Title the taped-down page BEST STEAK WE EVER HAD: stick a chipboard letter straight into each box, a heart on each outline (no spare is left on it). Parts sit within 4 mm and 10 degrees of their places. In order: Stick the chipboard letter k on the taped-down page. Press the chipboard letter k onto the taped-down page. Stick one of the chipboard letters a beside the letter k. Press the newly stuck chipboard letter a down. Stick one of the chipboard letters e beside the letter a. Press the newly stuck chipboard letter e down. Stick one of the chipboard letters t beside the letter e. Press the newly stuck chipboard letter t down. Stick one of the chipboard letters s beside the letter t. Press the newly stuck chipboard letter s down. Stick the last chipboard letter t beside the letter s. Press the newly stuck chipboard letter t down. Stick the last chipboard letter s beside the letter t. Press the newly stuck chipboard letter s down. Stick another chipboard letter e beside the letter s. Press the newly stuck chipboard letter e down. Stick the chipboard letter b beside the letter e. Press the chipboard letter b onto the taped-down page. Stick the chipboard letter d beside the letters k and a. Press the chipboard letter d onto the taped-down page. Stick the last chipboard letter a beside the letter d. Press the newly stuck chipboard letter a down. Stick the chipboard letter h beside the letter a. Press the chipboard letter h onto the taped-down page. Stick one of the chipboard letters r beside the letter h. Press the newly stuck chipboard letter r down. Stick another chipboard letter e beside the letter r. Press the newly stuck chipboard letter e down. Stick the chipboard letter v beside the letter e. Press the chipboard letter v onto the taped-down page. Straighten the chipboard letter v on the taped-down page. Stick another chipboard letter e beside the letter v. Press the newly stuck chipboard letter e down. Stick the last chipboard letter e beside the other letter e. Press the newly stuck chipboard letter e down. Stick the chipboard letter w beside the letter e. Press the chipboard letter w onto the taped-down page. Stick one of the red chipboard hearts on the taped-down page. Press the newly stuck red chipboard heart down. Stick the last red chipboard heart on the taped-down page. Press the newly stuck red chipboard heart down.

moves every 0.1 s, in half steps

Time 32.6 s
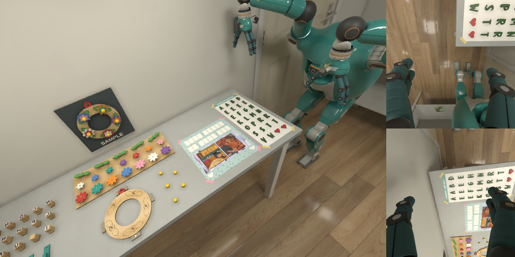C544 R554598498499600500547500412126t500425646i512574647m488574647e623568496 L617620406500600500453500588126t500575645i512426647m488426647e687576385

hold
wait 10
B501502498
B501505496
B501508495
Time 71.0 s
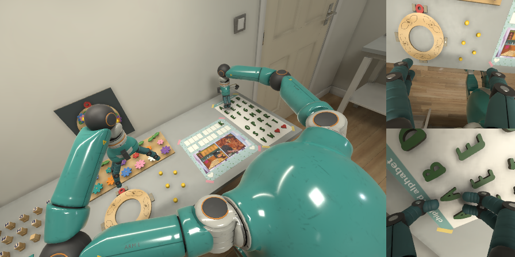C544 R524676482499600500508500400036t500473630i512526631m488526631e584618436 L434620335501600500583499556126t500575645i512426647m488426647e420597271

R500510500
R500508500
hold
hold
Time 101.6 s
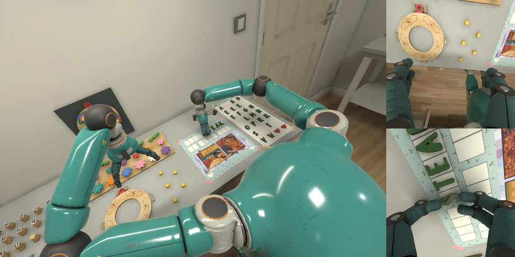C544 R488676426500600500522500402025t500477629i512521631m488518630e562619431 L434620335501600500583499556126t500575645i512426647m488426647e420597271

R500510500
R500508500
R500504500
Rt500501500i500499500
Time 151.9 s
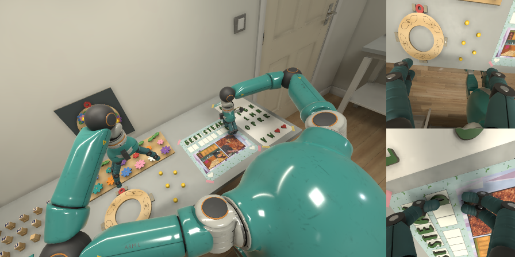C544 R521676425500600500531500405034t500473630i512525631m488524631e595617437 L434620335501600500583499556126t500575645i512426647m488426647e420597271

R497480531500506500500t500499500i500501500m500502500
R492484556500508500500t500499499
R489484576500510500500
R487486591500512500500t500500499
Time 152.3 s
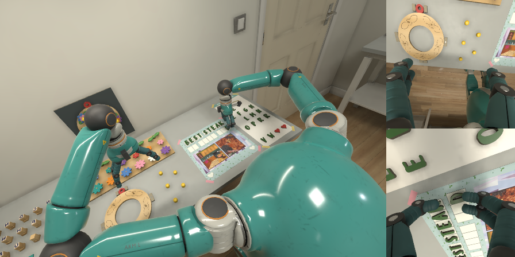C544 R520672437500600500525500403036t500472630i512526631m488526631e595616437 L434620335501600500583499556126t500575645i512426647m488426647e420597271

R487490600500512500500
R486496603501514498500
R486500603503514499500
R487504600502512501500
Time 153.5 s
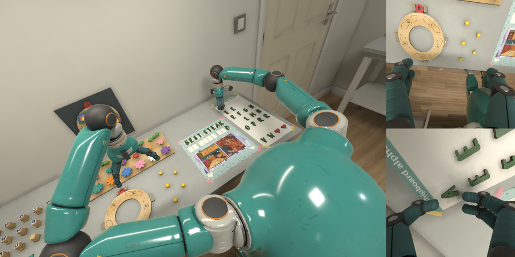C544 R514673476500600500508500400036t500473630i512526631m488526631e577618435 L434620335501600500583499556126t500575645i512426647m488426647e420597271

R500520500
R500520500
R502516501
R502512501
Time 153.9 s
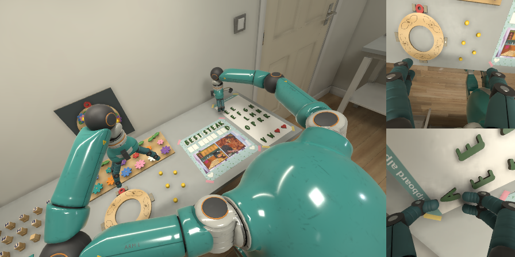C544 R514676476500600500507500400036t500473630i512526631m488526631e577619436 L434620335501600500583499556126t500575645i512426647m488426647e420597271

R500508500
hold
hold
R500500500t500505500i500495500m500495500
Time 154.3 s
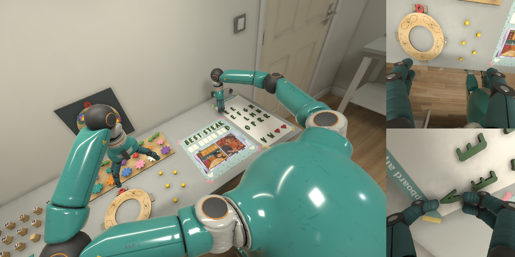C544 R515677476500600500507500400036t500473630i512526631m488526631e577620436 L434620335501600500583499556126t500575645i512426647m488426647e420597271

hold
Rt500505500i500495500m500495500
Rt500499499i500499499m500499499
Rt500501499i500498499m500499499
hold
Rt500503499i500497499m500498499
hold
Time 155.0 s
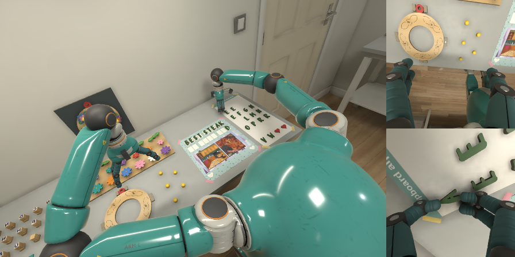C544 R515677476500600500507500400028t500476629i512523631m488520630e577620436 L434620335501600500583499556126t500575645i512426647m488426647e420597271

R500498500i500496499
R501494498
R501490494m500499500
R498486479t500503499
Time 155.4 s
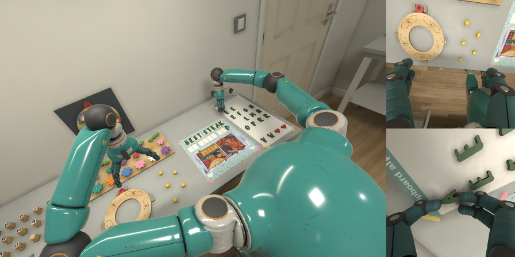C544 R515676475500600500507500400027t500476629i512522631m488519629e578619436 L434620335501600500583499556126t500575645i512426647m488426647e420597271

R497482463
R496482441
R498484422e533484504
R498488409
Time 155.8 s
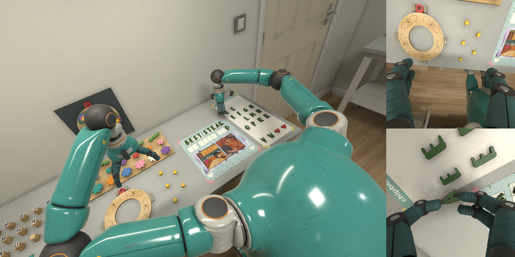C544 R514672461500600500507500400027t500476629i512522631m488519629e584617436 L434620335501600500583499556126t500575645i512426647m488426647e420597271

R496490403500500500500
R497498402
R496502403
R496506408
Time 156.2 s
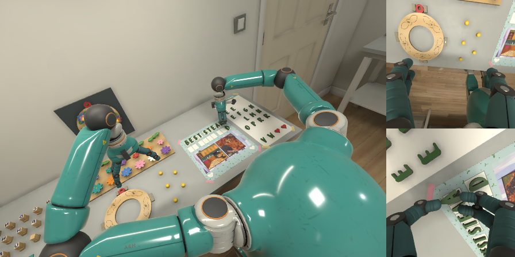C544 R513672440500600501507501400027t500476629i512522631m488519629e588616437 L434620335501600500583499556126t500575645i512426647m488426647e420597270

R495508414
R496510432
R497512453
R498508475i500495498m500499500
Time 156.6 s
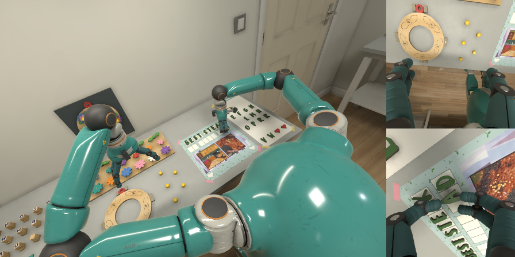C544 R513674427500600500507500400027t500476629i512522631m488519629e587617437 L434620335501600500583499556126t500575645i512426647m488426647e420597270

R500502491
hold
hold
R501508503500504500500
R503514503500506500500
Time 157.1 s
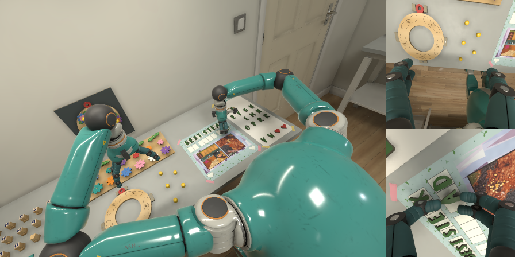C544 R513675426500600500506500400026t500476629i512522631m488518629e587618437 L434620335501600500583499556126t500575645i512426647m488426647e420597270

R503514503
R502510501500502500500
R500508500
Rt500502499i500496498
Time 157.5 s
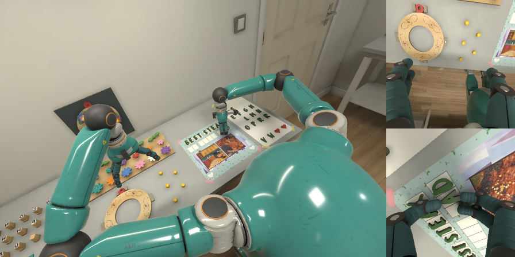C544 R513677427500600500504500400026t500476629i512522631m488518629e587619437 L434620335501600500583499556126t500575645i512426647m488426647e420597270

Rt500501500i500499500
Rt500499500i500501500m500501500
Rt500497500i500502500m500502500
Rt500496500i500503500m500504500
Rt500498500m500505501
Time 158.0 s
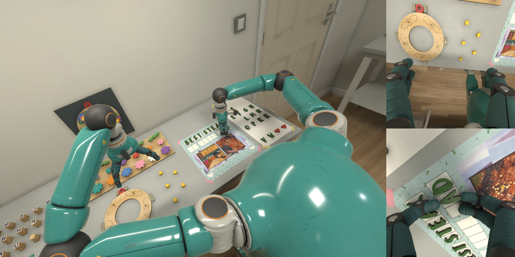C544 R513677427500600500504500400032t500473629i512524631m488520629e587619437 L434620335501600500583499556126t500575645i512426647m488426647e420597270

hold
Rt500501500i500500499m500503501
hold
R500494500
R501490498m500501500
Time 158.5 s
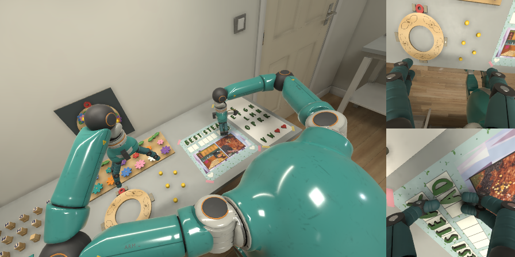C544 R513677427500600500504500400033t500474629i512525630m488524630e587619437 L434620335501600500583499556126t500575645i512426647m488426647e420597270

R504492486
R507496475
R507500475
R506504483
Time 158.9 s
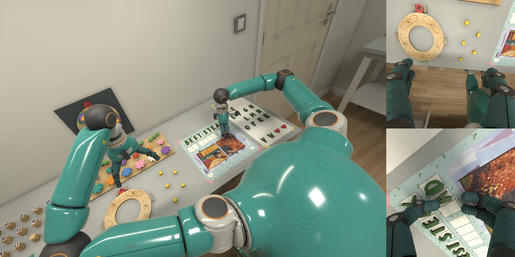C544 R514676423500600500504500400033t500474629i512525630m488525630e588618437 L434620335501600500583499556126t500575645i512426647m488426647e420597270

R502510490
R502514496
R500510500
hold
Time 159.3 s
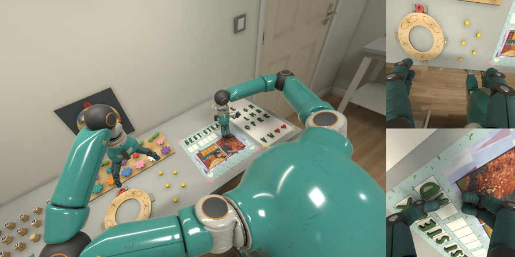C544 R514677422499600501504501400033t500475628i512525630m488525630e588619437 L434620335501600500583499556126t500575645i512426647m488426647e420597270

R501508498t500499502
hold
R501506498
R501496498
R502486501t500499503
R508480510498498499500e511480501
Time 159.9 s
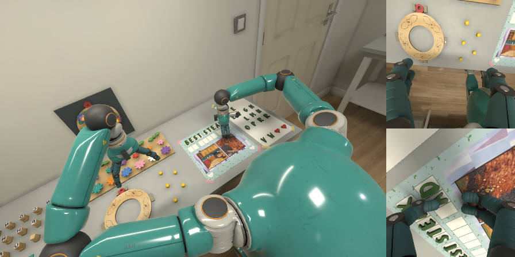C544 R515676422500600500504500400034t500473630i512525630m488525630e588618437 L434620335501600500583499556126t500575645i512426647m488426647e420597270

R519480522500496500500t500499500i500502500m500502500e520480500
R534484535500492500500t500499499
R546486548500490500500
R557488559500490500500
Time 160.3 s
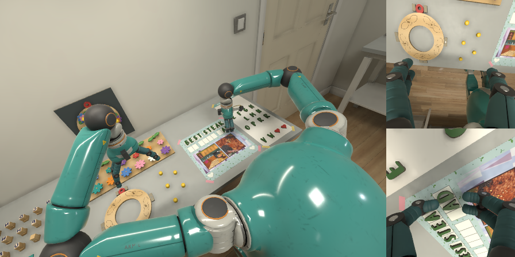C544 R521672429500600500509500400036t500473630i512526631m488526631e596615437 L434620335501600500583499556126t500575645i512426647m488426647e420597271

R563492564498488499500
R564496567498486499500
R564500567500486500500
R564500567502486501500
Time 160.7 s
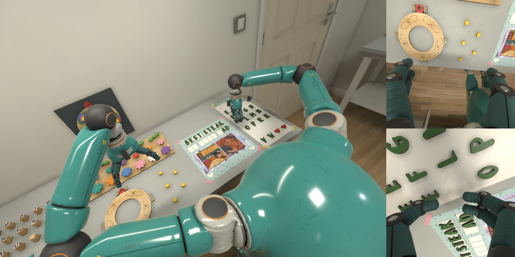C544 R535671443500600500519500402037t500472630i512527631m488526631e610613435 L434620335501600500583499556126t500575645i512426647m488426647e420597271

R564500567501486498500
R564500567501486498500
R564500567500488500500
R561502563500488500500e534488489
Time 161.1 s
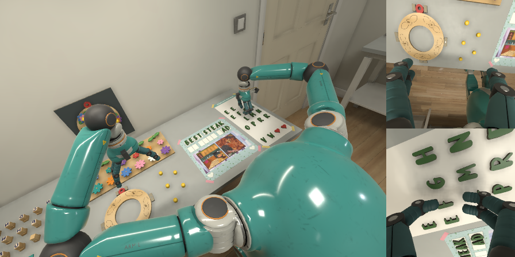C544 R549671458500600500529500404037t500472630i512527631m488526631e619612432 L434620335501600500583499556126t500575645i512426647m488426647e420597271

R558506557500488500500
R545508547500490500500
R533510535500492500500
R516506518
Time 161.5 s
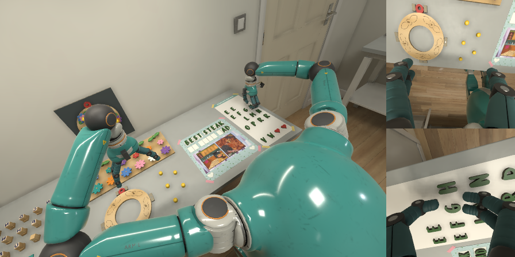C544 R559673468500600499536500407037t500472630i512527631m488526631e624611431 L434620335501600500583499556126t500575645i512426647m488426647e420597270

hold
R500500500
hold
R500502500
R500510500
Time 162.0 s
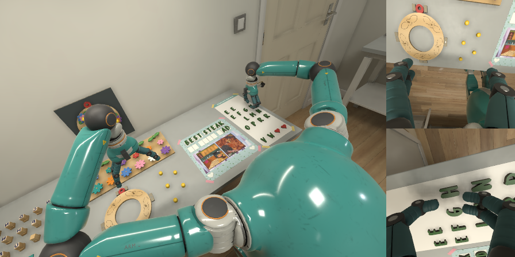C544 R560673469500600500536500407037t500472630i512527631m488526631e624611430 L434620335501600500583499556126t500575645i512426647m488426647e420597270

R498518499
R498520499
R500516500
R500512500
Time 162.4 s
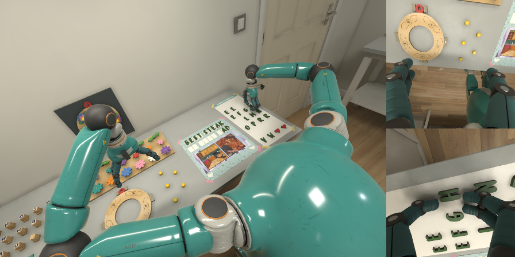C544 R560677469500600500536500407037t500472630i512527631m488526631e624613431 L434620335501600500583499556126t500575645i512426647m488426647e420597270

R500508500
hold
hold
Rt500505500i500496500m500496500
Rt500506500i500495500m500495500
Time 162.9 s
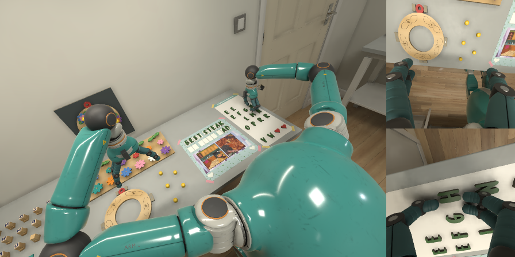C544 R560678469500600500536500407035t500473630i512526631m488526631e624613431 L434620335501600500583499556126t500575645i512426647m488426647e420597270

Ri500495500m500495500
Rt500499499i500495500m500495500
Rt500499499i500499500m500500499
Rt500501498i500498499m500500499
Ri500500499
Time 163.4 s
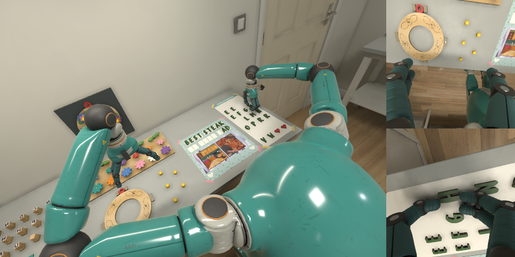C544 R560678469500600500536500407029t500476629i512522631m488521630e624613431 L434620335501600500583499556126t500575645i512426647m488426647e420597270

R500500500t500503499i500498499m500499500
R500498500t500502500
R498494499
R495490496
R486486487
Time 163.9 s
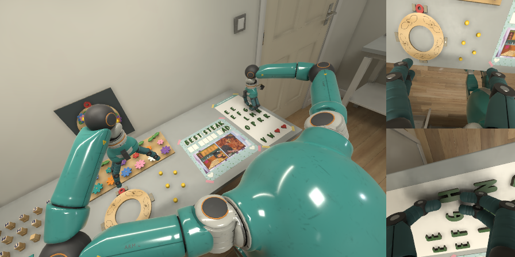C544 R559676469500600500536500407028t500476629i512522630m488520630e624613431 L434620335501600500583499556126t500575645i512426647m488426647e420597270

R473482477
R454482461
R440486448
R431490440
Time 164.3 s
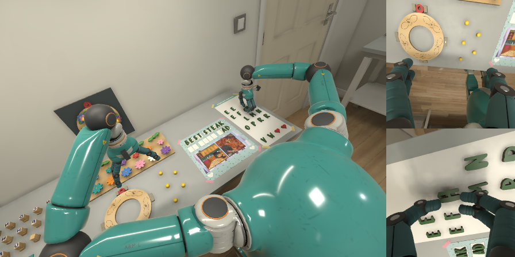C544 R550673461500600500536500407028t500476629i512522630m488520630e620613432 L434620335501600500583499556126t500575645i512426647m488426647e420597270

R427490438e451498515
R425492437
R425494437500500500500
R426496435
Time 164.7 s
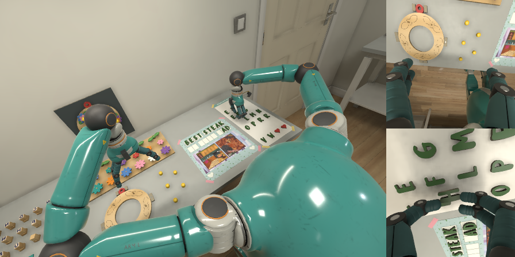C544 R534671447500600500536500407028t500476629i512522630m488520630e608613435 L434620335501600500583499556126t500575645i512426647m488426647e420596270

R426496435
R425502437
R425508437
R431512440
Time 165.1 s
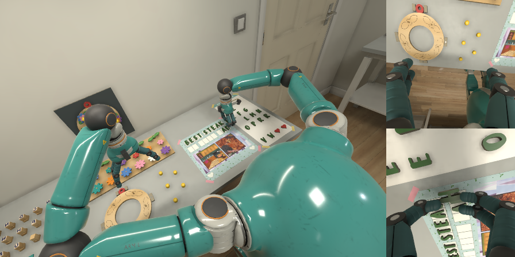C544 R518672433500600500536500407028t500476629i512522630m488520630e593616437 L434620335500600500583500556126t500575645i512426647m488426647e420596270

R436510447
R449512457502500501500
R462512467e456502495
R480506482
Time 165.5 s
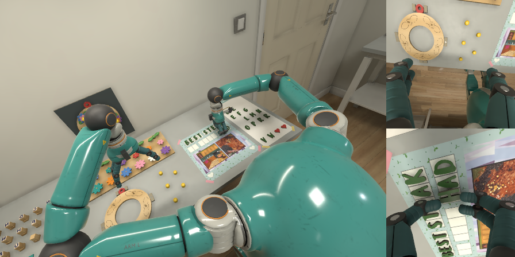C544 R507674423500600501536501407028t500476629i512522630m488520630e581618436 L434620335501600500583499556126t500575645i512426647m488426647e420597270

hold
R500500500
hold
hold
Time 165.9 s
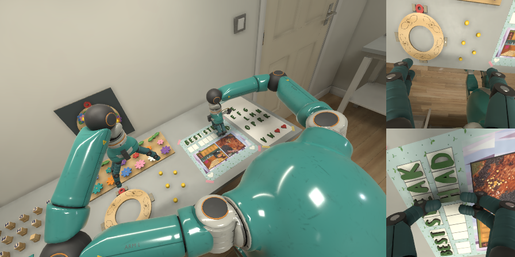C544 R506674422500600501536501407028t500476629i512522630m488520630e580618436 L434620335501600500583499556126t500575645i512426647m488426647e420597271

R500506500498506499500
R499512502498510499500
R499514502
R500512500
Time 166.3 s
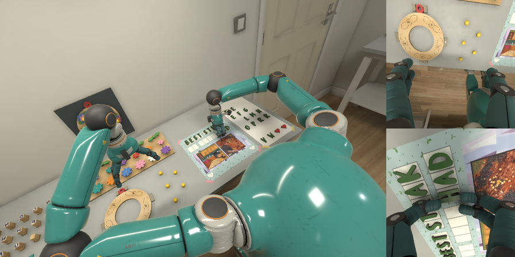C544 R506677422500600500532500405028t500476629i512522630m488520630e579619436 L434620335501600500583499556126t500575645i512426647m488426647e420597271

R500508500
R500504500t500501500
Ri500499500
Rt500499500i500501500m500501500
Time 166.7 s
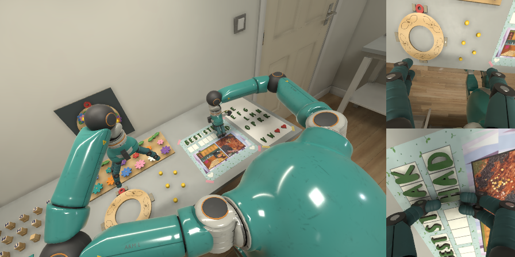C544 R506677422500600500532500405028t500476630i512522631m488520630e579619436 L434620335501600500583499556126t500575645i512426647m488426647e420597271

Rt500498500i500503500m500502500
Rt500497500m500503500
Rt500498500m500502500
hold
